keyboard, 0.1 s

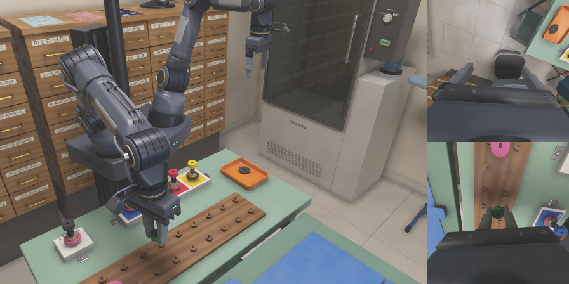R -120 547 524, 0 100 0, -83 0 55, 26. L 161 364 1141, 0 100 0, -54 0 -84, 110. Base. Camera 624, 1 50 86, 100 -1 0

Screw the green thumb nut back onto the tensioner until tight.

R> a4 r6 w19 q9 x26
